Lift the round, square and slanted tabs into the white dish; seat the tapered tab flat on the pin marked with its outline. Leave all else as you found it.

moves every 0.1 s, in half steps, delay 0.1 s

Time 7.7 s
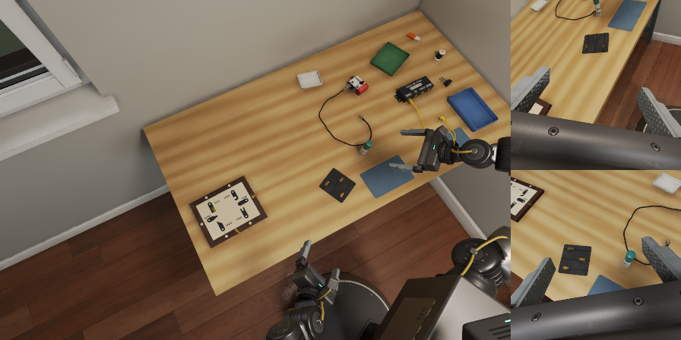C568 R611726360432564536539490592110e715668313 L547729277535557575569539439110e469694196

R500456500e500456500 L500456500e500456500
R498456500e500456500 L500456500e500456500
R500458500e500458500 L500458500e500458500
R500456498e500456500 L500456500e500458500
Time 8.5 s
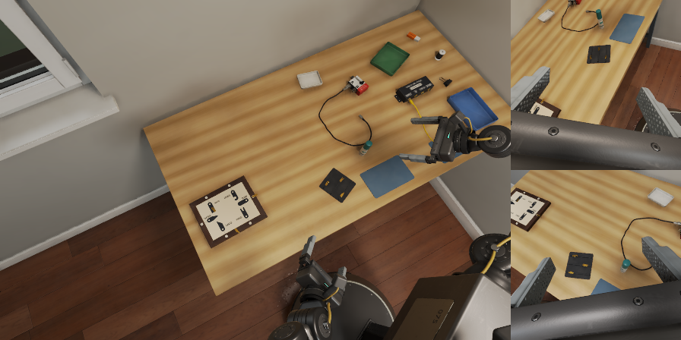C568 R611708360432564536539490592110e715650313 L547711277535557575569539439110e469676196

R500452500e500452500 L500452500e500452500
R500452500e500452500 L500454498e500454500
R500452500e500454500 L500454498e500454500
R498458498e500456502 L500456500e500458500
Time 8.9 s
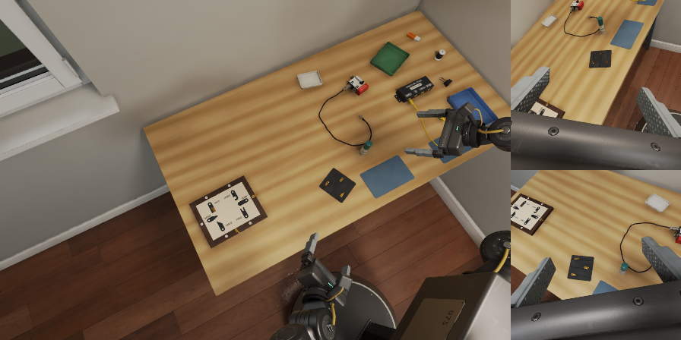C568 R611698360432564536539490592110e715640313 L547702277535557575569539439110e469666196

R498466500e499462504 L500466500e500466500
R500480500e501474504 L500480500e500480502
hold
hold
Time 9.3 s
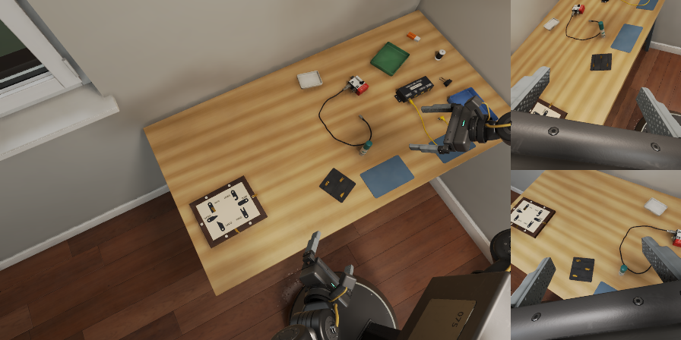C568 R611693360432564536539490592110e715633314 L547696277535557575569538439110e469660196

hold
hold
hold
hold
B505500501
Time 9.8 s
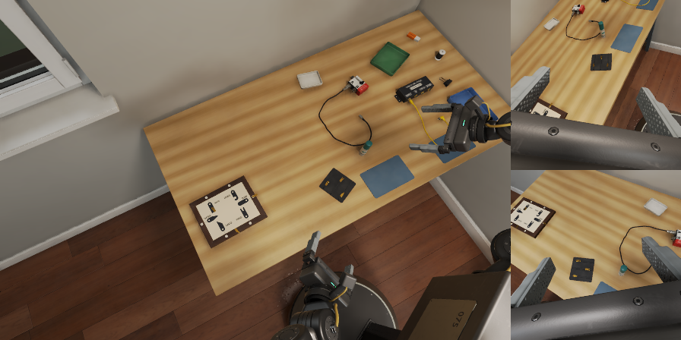C568 R611693360432564536539490592110e715633314 L547696277535557575569538439110e469660196

B516500504
B529500508
B542500512
B552501515
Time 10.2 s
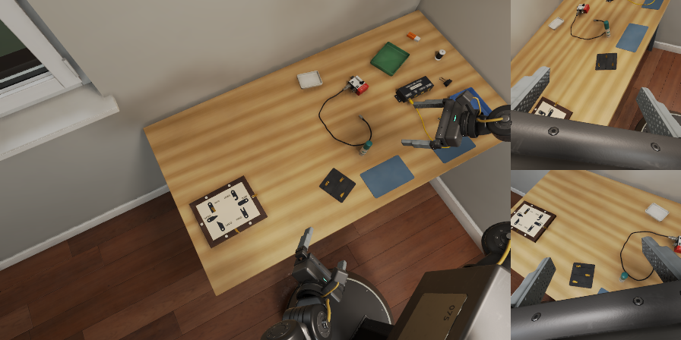C568 R603692364431563535537490592110e709633319 L541695280533557576570539440110e464659199

B558501517
B561501517
B559501516
B555501515
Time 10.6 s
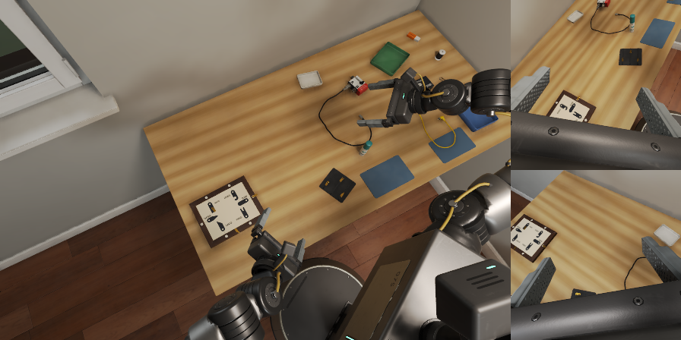C568 R573693380429564531532490594110e684633338 L515696293530557577573538444110e445660206

B547501512
B536500509
B522500505
hold
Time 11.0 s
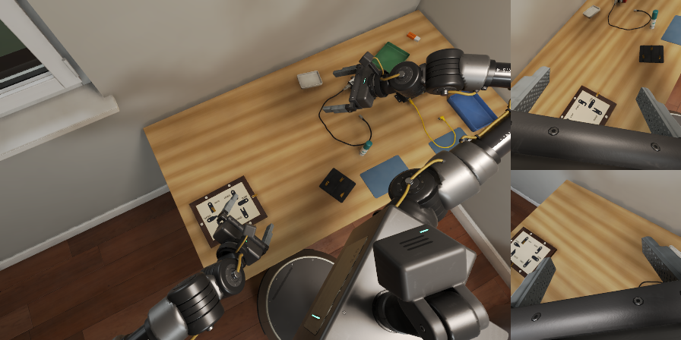C568 R552693390429564529529490595110e663633354 L497696301527557578575538446110e429660212

hold
hold
hold
hold
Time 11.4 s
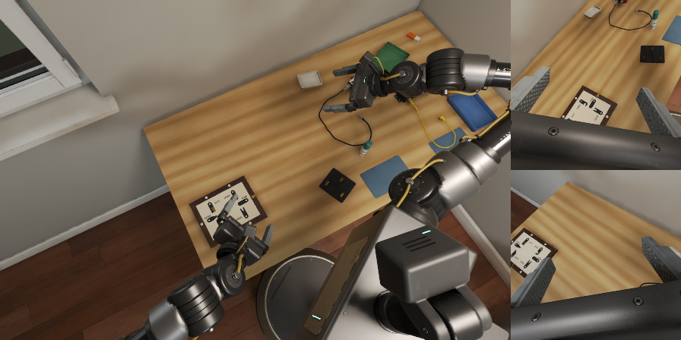C568 R553692389428563529529490595110e660632355 L498695300527557578575539446110e427660212

hold
hold
hold
hold
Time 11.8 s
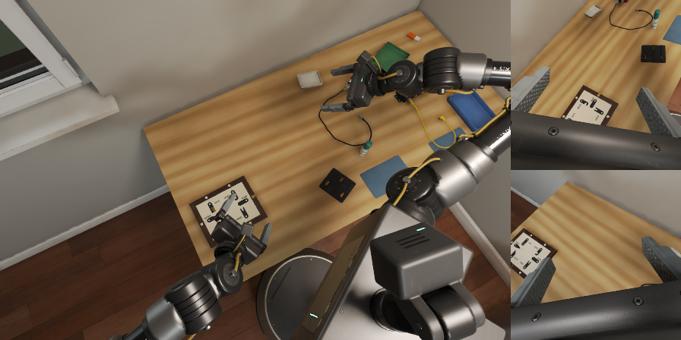C568 R551693390428564529529490595110e660633355 L497696301527557578575538446110e427660213

hold
hold
R463524496497496497500 L450504492497488495500
R432548490496492494500 L403506480495476490500
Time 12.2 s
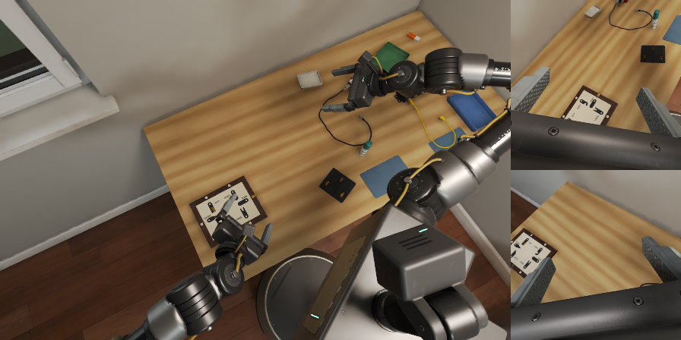C568 R551693390428564529529490595110e660633355 L497696301527557578575538446110e427659212

R410564484494490492500 L374510472492470487500
R411560482495490490500 L381510472492472487500
R432548483496494492500 L411506476495478490500
R460532486497496495500 L444504483498484493500
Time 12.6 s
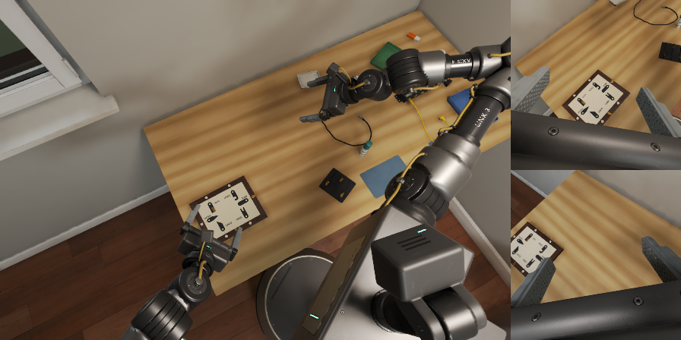C568 R534705387431569521522492597110e646642375 L473697295516559579587529461110e425664194

R477522488497496497500e464586543 L465502486498488495500
R479520488e450646547 L468500487497488497500
R473522491499498497500e434674545 L464502488497490497500
R465530490497498495500e419650538 L455506485496488494500
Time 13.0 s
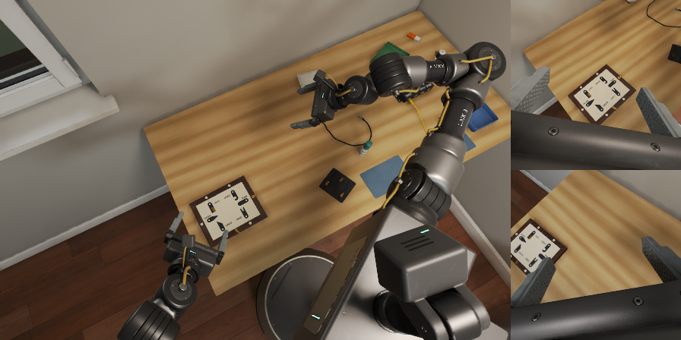C568 R529710384431570518519493598110e637662385 L466698292511560579591525468110e425665187

R448546480496494492500e401606532 L433508473495480490500
R433560462497492490500e389574530 L419508458493472489500
R428564452497490490500e393550523 L417508445494470487500
R431566449497490490500e404532516 L423508440494470487500
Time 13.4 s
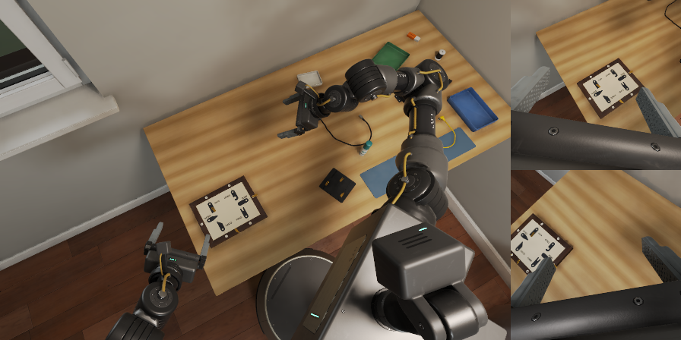C568 R518720380434574513515495599110e618686392 L452699287504562578597518481110e426666178

R438568445495490490500e412522510 L433510437494470487500
R442568442495492490500e414514511 L440510435492470487500
R445568439495492490500e415510507 L445510431492470487500
R450568435497492490500e418506504 L449510426492470487500
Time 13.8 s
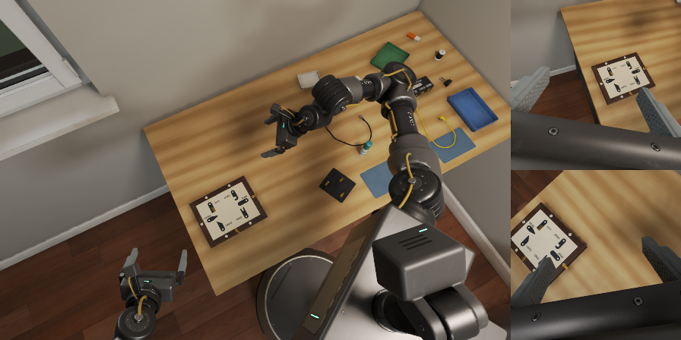C568 R505734368439579507508498600110e599691395 L439701274494566575600508501110e429665164

R455566428497490490500e420504500 L452508423492470487500
R464560433496492492500e426504494 L461508430493472489500
R480536459497496495500e454500497 L479504457496484494500
R494512487 L494502485
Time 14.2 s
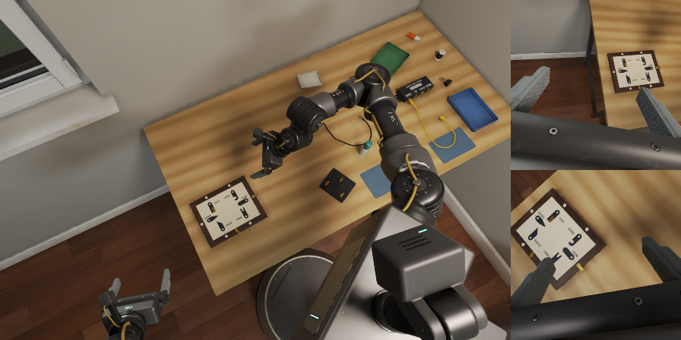C568 R496746355444583502502500600110e582693395 L430703259485570570598500521110e434665152

hold
hold
hold
hold
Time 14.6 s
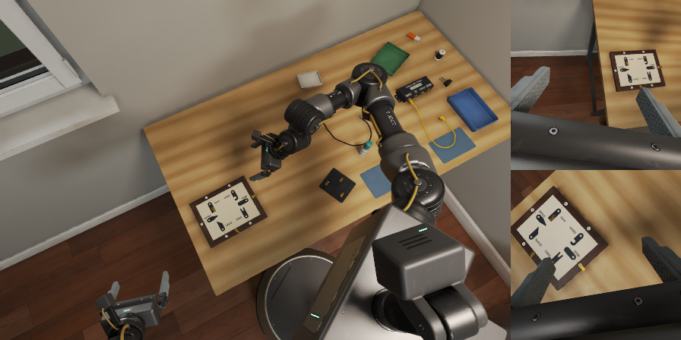C568 R496747355444583501502500600110e580692395 L430703259485571569598500521110e435665151

hold
R501498498 L498500499
hold
R500500500
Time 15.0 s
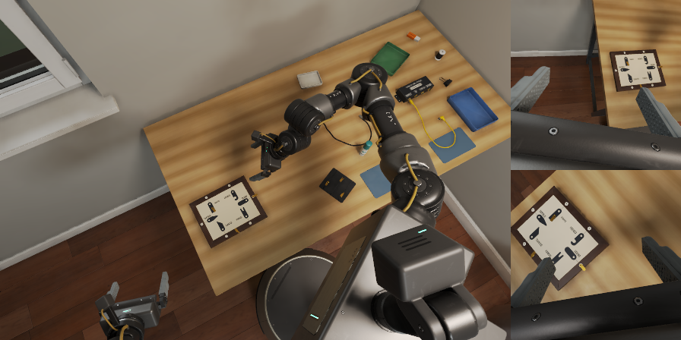C568 R496746355444583501502500600110e580692395 L429703259485571569598500521110e435665151

hold
hold
R506534481499486496460
R512572464501470492460
R514596460501462490460
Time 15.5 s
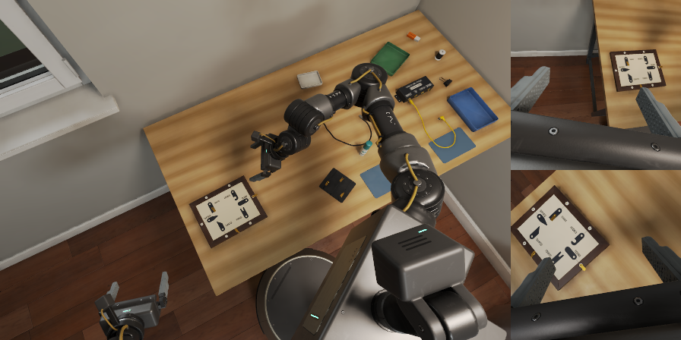C568 R496748354445583500499500600110e580693394 L429703259485571569598500521110e435665151

R511598468501464490460
R510600472501464490460
R510600472501464490460
R508592475503466492460
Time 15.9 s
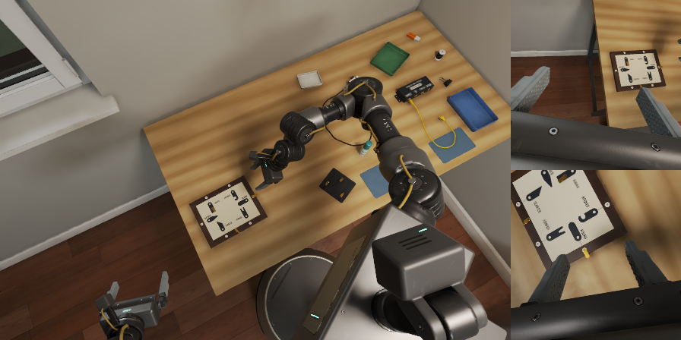C568 R499768346453587487474500596063e581705391 L429703259485571569598500521110e435665151

R508580477504472495471
R508564482504478495500
R508548484502482494500
R504526489
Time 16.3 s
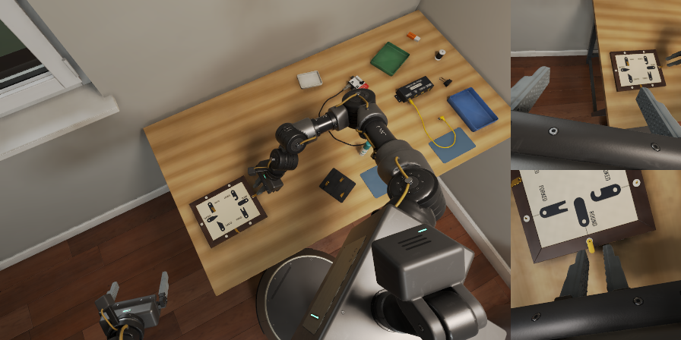C568 R500785342461590480454500589020e580713387 L429703259485571569598500521110e435665151

R501510496500496500500
hold
hold
hold
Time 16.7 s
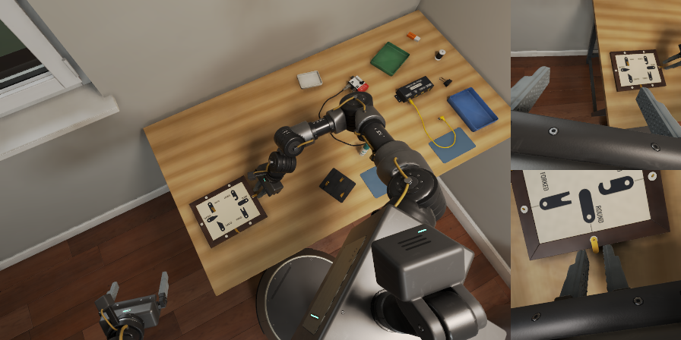C568 R501789340463590478450500587020e579715386 L429703259485571569598500521110e435665151

R504508501500500500494
R505518504
R505522504
R502520501
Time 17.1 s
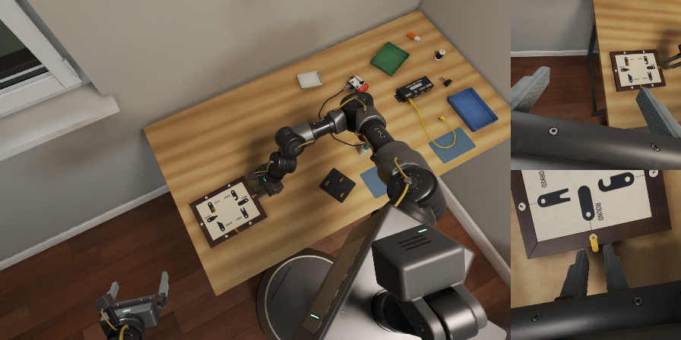C568 R501790341463590478450500587016e580715385 L429703259485571569598500521110e435665151

R499514497
R495508496
hold
hold
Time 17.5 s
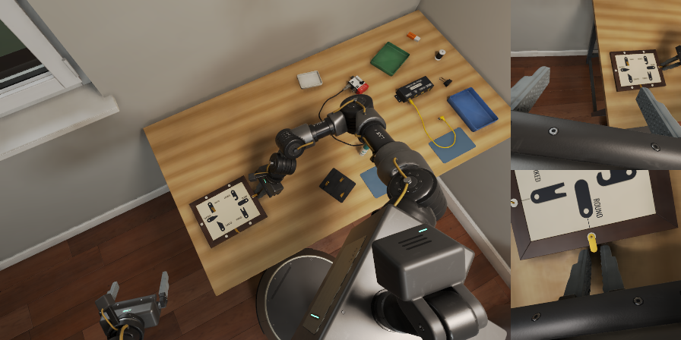C568 R501793341463590478450500587014e580717385 L429703259485571569598500521110e435665151

hold
R500500500500500500493
hold
R500500500
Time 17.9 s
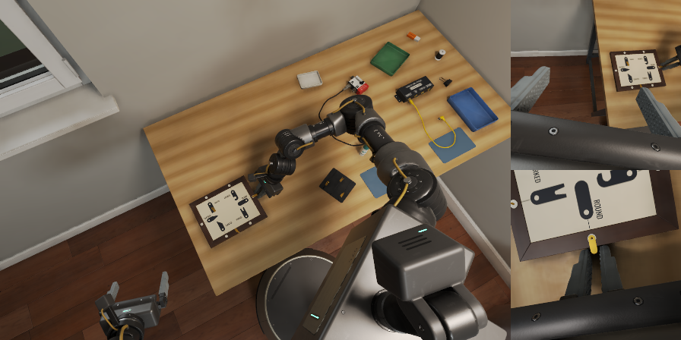C568 R501794340463590478450500587007e580717384 L429703259485571569598500521110e435665151

hold
R500498500
R500492500
R500484500
R500478500
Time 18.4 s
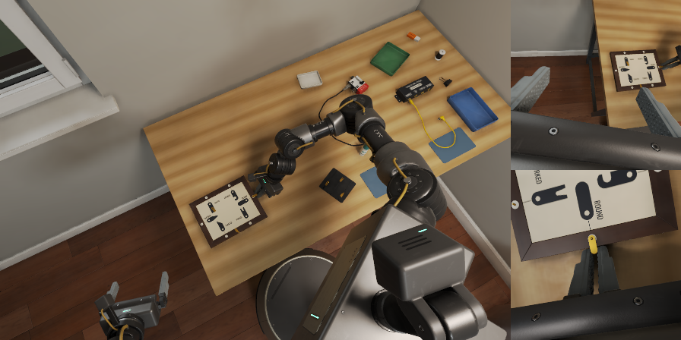C568 R501793340463590478450500587007e580717385 L429703259485571569598500521110e435665151

R500480500
R500488500
hold
hold
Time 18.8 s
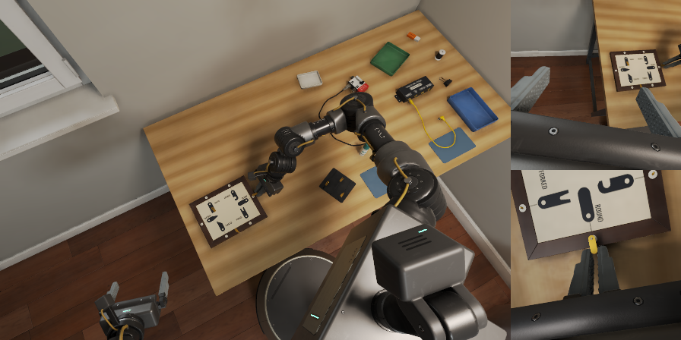C568 R501789341463590478450500587007e579715385 L429703259485571569598500521110e435665151

hold
R511478523500512500500
R523458550503526499500
R534454579503536499500
R542466594501538498500e561450525 L503498499500498500500
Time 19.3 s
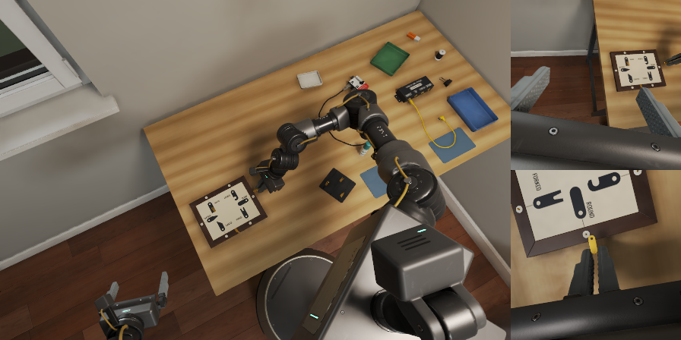C568 R503785345462591482457500590007e583712387 L429703259485571569598500521110e435665151

R547476605499540496500
R547480609499542496500
R547484609501542496500
R548488607501542498500
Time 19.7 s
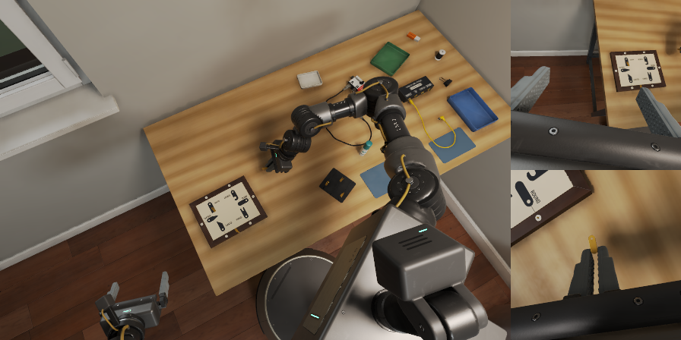C568 R511780365460591493484500599007e595702392 L429703259485571569598500522110e435665151

R547492609501542498500 L500500500
R549494610501542498500
R549496610501542496500
R549496610501542496500
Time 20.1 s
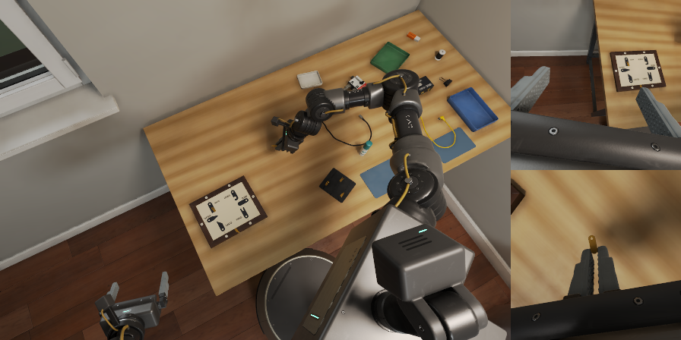C568 R521778387461592505513500599007e607696392 L429703259485571569598500522110e435665151

R549496610499542497500
R549498610499542497500
R549500610499542497500
R552502608499542497500
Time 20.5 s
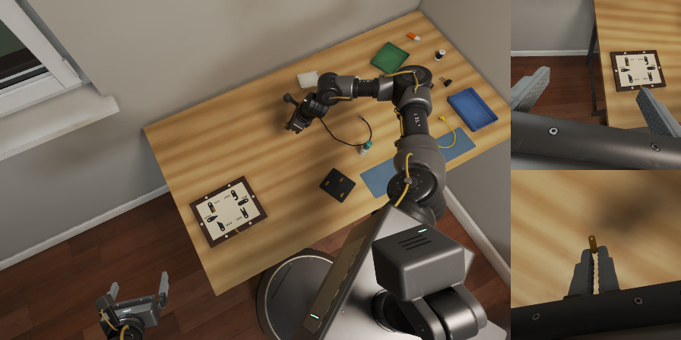C568 R531777409466593515541501591007e612692392 L429703259485571569598500522110e435665151

R552504608501542498500
R550506608501540496500
R550508608499542497500
R548510607499542497500
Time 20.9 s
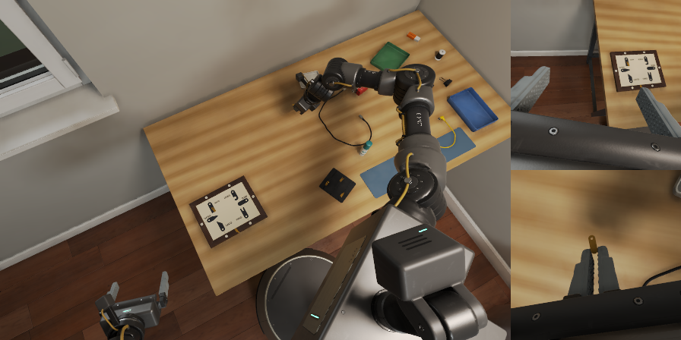C568 R542778431473594523566500575007e613691392 L429703259485571569598500522110e435665151

R552514608499542497500
R549516605499540497500
R547520598499538497500
R542524588499536497500
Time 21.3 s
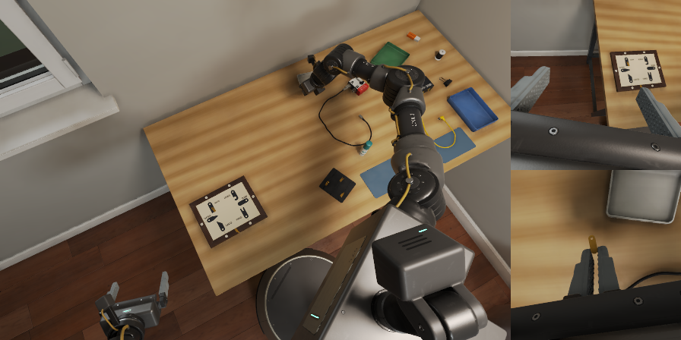C568 R552781453482594527585501553007e605694393 L429703259485571569598500522110e435665151

R533532570501530498500
R523532550501524498500
R511520525501514498500
R501506509
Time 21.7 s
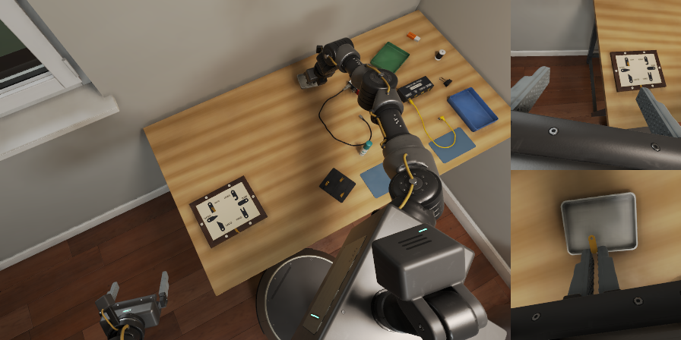C568 R559787467489595529594501534007e587698393 L429703259485571569598500522110e435665151

hold
hold
hold
hold
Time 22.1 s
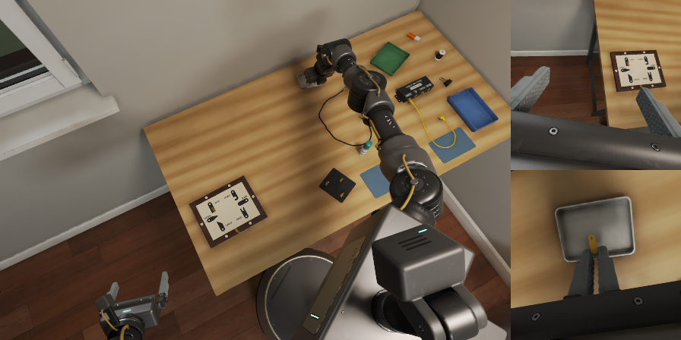C568 R560787468490595530595500532007e582698393 L429703259485571569598500522110e435665151

R499500502
R499502502
hold
hold
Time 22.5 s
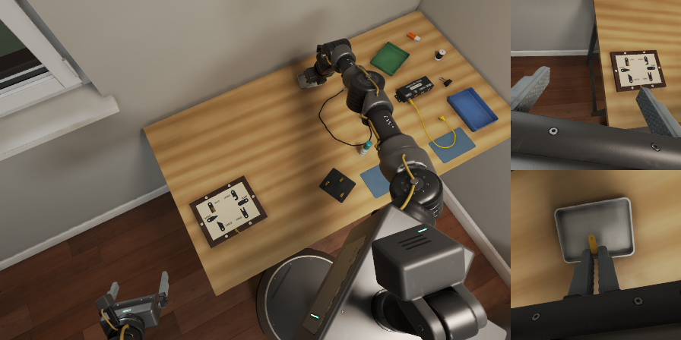C568 R560788469490595530595500532007e580699393 L429703259485571569598500522110e435665151

hold
R499512502502502501500e490504499
R499514510e467506493
R498502518e455510489
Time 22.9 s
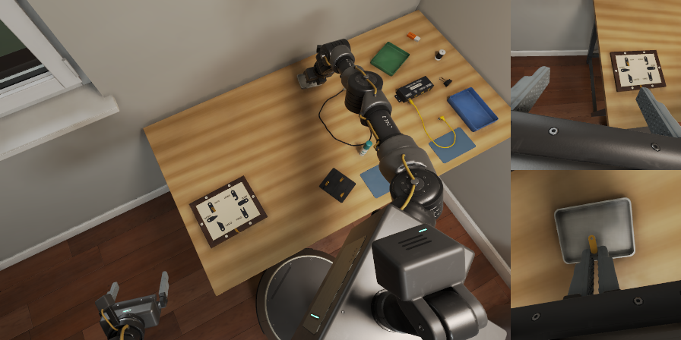C568 R560788469490595530595500531007e579699392 L429703259485571569598500522110e435664151

R500494525e461514489
R501498523e477522488
R500506513e489524488
R500514506500498500500
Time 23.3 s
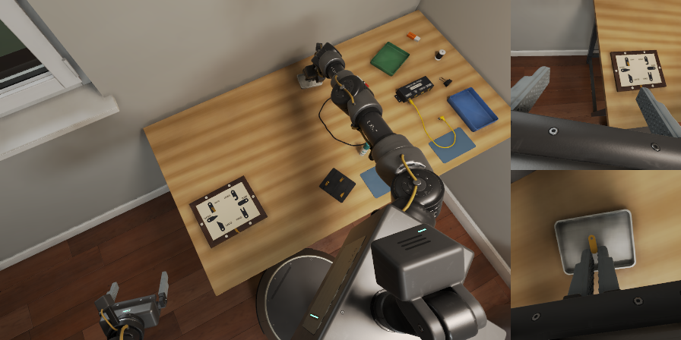C568 R559789473490595530595500531007e572702390 L429703259485571569598500522110e435664151

R501518503
R500520500
R498516499
R501512498
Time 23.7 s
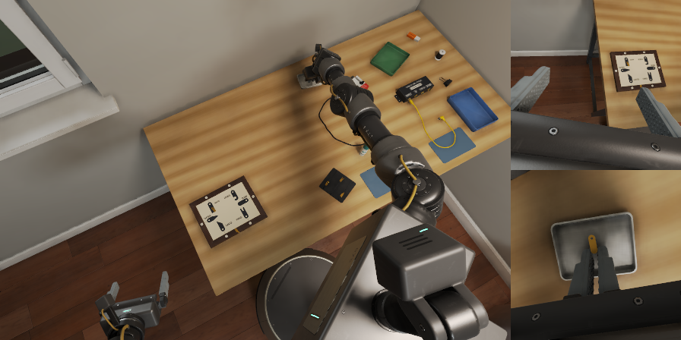C568 R559792474490595530595500532007e572706389 L429703259485571569598500522110e435664151

R500506500500500500508
hold
hold
hold
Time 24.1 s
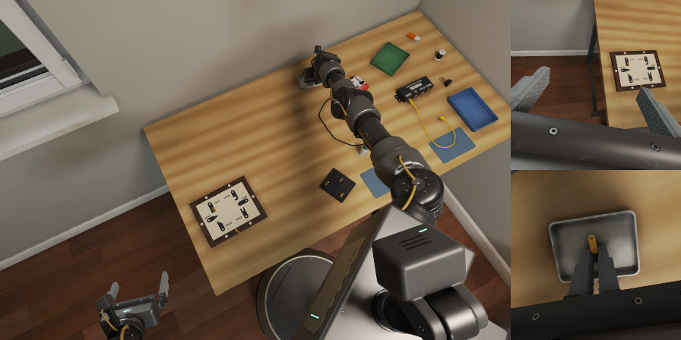C568 R559793473490595530595500532014e573708388 L429703259485571569598500522110e435664151

R502498501
hold
hold
hold
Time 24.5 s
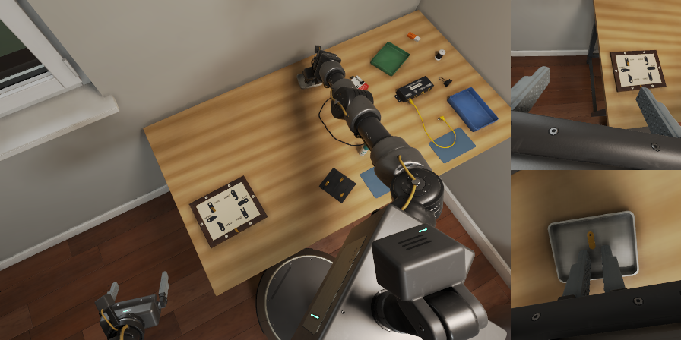C568 R559793474490595530595500532015e573708388 L429703259485571569598500522110e435664151

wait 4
R499486491502500501505e519436530
R490472480502498501500
R472460463
R462462443502494501500
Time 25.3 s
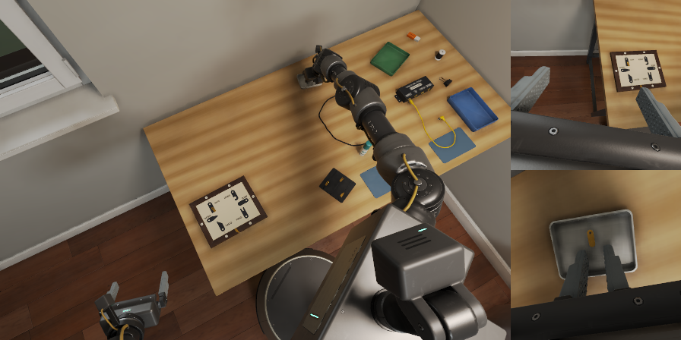C568 R558791472489594531595500532020e577697393 L429703259485571569598500522110e435664151

R449460428504492501500
R440464414504492501500
R436472409504492501500
R435480404504492501500
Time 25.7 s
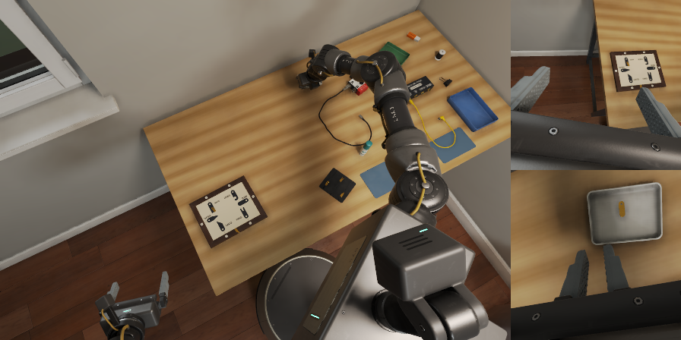C568 R549783459488593533593500536020e590682397 L429703259485571569598500522110e435664151

R435484404503492503500
R435486406503494503500
R434490403503494503500
R434492403504492501500
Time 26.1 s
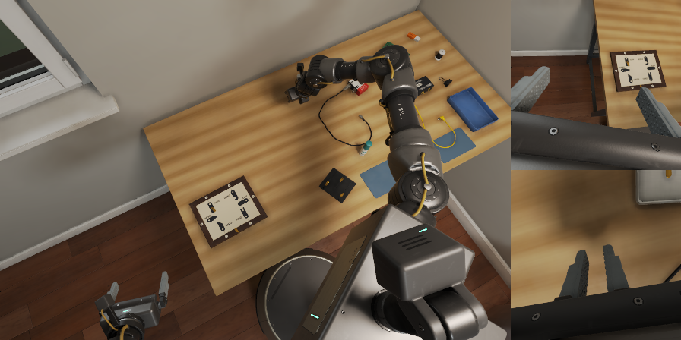C568 R536779440484592536591500541020e593678397 L429703259485571569598500522110e435664151

R433492403504492501500
R433492404504492501500
R433494403503492503500
R435498404503492503500e436502495
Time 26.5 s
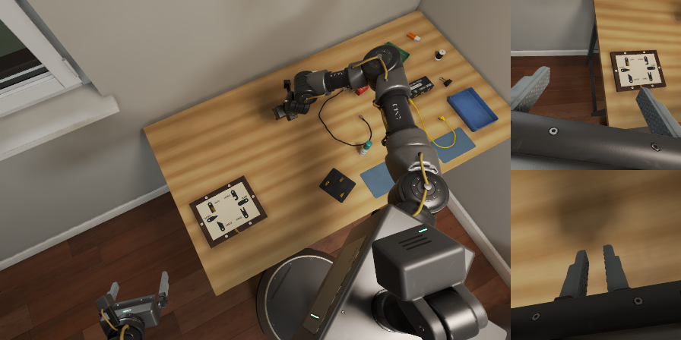C568 R522778421481591538589500545020e587678397 L429703259485571569598500522110e435664151

R435498404503492503500
R435498406504492501500
R433498404504492501500
R435500404504494501500
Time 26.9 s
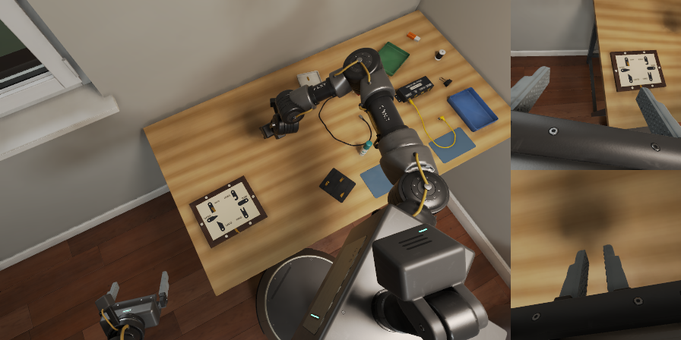C568 R509777401477589539586500550020e573680396 L429703259485571569598500522110e435664151

R435500404505494504500
R433502404505492504500e401514462
R433502403503492503500e397512450
R433504404504492501500e389504441
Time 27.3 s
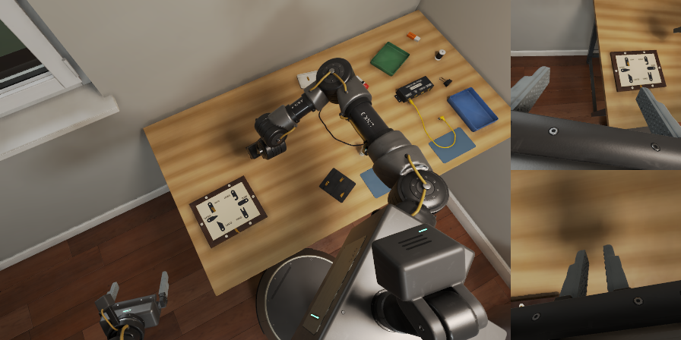C568 R496777382473587541584500555020e554683390 L429703259485571569598500522110e435664151

R435506404506492502500e393506436
R435506404505492504500
R435508404503494503500
R435510404503494503500e414516418
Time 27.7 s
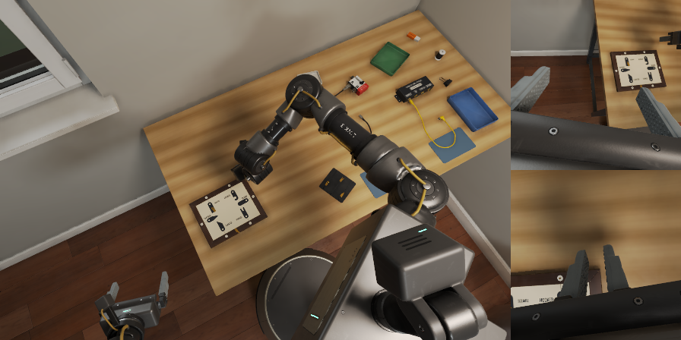C568 R483778363469586542581500559020e533685377 L429703259485571569598500522110e435664151

R435512404505492504500e415512408
R437514405505492504500
R439518407503492503500
R444520416503494503500
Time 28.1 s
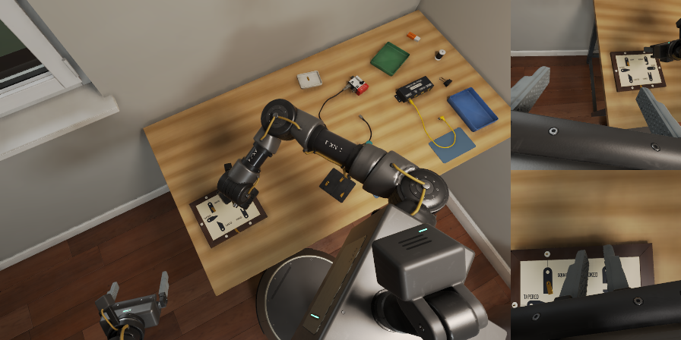C568 R470781344465584542578500563020e516688360 L429703259485571569598500522110e435664151

R452524429503494503500
R464526445503494503500
R474528464
R487518481
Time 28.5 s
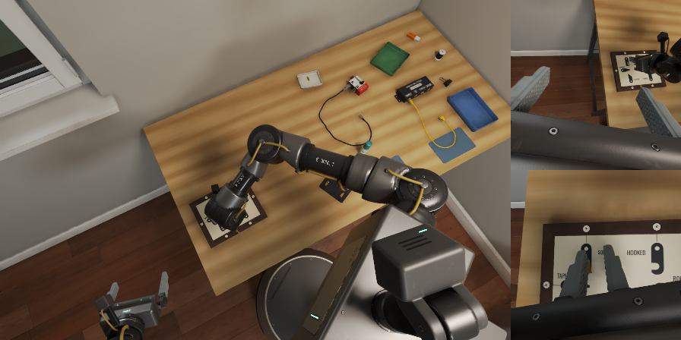C568 R460785329462582543575500566020e509694345 L429703259485571569598500522110e435664151

hold
hold
hold
hold
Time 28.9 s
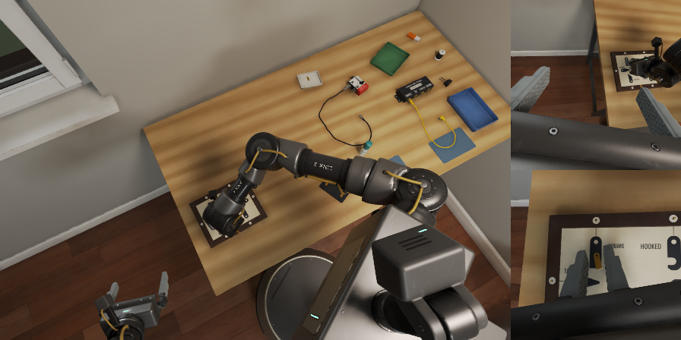C568 R458788326462582543575500567020e508696342 L429703259485571569598500522110e435664151

R500506500500500500495
R498512499500502500500
R500516500
R500514500
